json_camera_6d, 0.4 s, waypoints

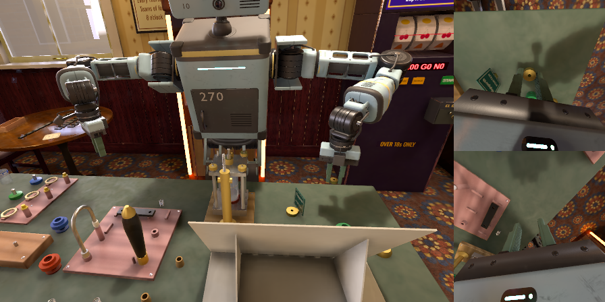R -447 -1 859, 5 88 47, -67 -32 67, 34. L 357 93 810, 5 88 47, 93 14 -34, 24. Base. Camera 1346, -5 -88 -47
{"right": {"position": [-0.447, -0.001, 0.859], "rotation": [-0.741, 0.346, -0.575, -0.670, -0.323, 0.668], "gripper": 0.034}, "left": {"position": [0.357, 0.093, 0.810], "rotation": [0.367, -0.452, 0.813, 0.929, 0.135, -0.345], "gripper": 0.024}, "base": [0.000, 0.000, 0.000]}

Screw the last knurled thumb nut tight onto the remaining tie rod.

{"right": {"position": [-0.447, 0.000, 0.860], "rotation": [-0.741, 0.347, -0.575, -0.670, -0.324, 0.668], "gripper": 0.034}, "left": {"position": [0.210, 0.041, 0.767], "rotation": [-0.010, -0.472, 0.881, 0.999, -0.044, -0.012], "gripper": 0.002}, "base": [0.000, 0.000, 0.000]}
